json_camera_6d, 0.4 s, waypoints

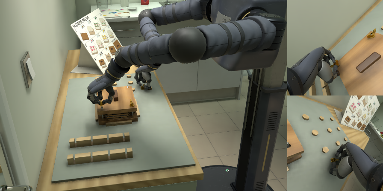R -2 -38 1431, 3 89 46, -61 -35 71, 12, tips 18 28 106, 17 66 108, 7 44 74, -9 40 66, -21 39 60. L -159 36 1138, 3 89 46, 100 -1 -4, 2, tips 18 -34 106, 19 -57 108, 7 -45 63, -10 -43 56, -22 -41 51. Base. Camera 635, -3 -89 -46
{"right": {"position": [-0.002, -0.038, 1.431], "rotation": [-0.793, 0.298, -0.531, -0.608, -0.348, 0.714], "gripper": 0.012, "thumb": [0.018, 0.028, 0.106], "index": [0.017, 0.066, 0.108], "middle": [0.007, 0.044, 0.074], "ring": [-0.009, 0.040, 0.066], "little": [-0.021, 0.039, 0.060]}, "left": {"position": [-0.159, 0.036, 1.138], "rotation": [0.032, -0.457, 0.889, 0.999, -0.012, -0.042], "gripper": 0.002, "thumb": [0.018, -0.034, 0.106], "index": [0.019, -0.057, 0.108], "middle": [0.007, -0.045, 0.063], "ring": [-0.010, -0.043, 0.056], "little": [-0.022, -0.041, 0.051]}, "base": [0.000, 0.000, 0.000]}

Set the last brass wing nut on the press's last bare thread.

{"right": {"position": [-0.002, -0.031, 1.434], "rotation": [-0.792, 0.299, -0.532, -0.610, -0.346, 0.713], "gripper": 0.012, "thumb": [0.017, 0.028, 0.107], "index": [0.017, 0.066, 0.108], "middle": [0.007, 0.044, 0.074], "ring": [-0.009, 0.040, 0.065], "little": [-0.021, 0.039, 0.060]}, "left": {"position": [-0.159, 0.036, 1.138], "rotation": [0.032, -0.457, 0.889, 0.999, -0.012, -0.042], "gripper": 0.000, "thumb": [0.018, -0.040, 0.104], "index": [0.020, -0.050, 0.105], "middle": [0.007, -0.045, 0.063], "ring": [-0.010, -0.043, 0.056], "little": [-0.021, -0.041, 0.052]}, "base": [0.000, 0.000, 0.001]}
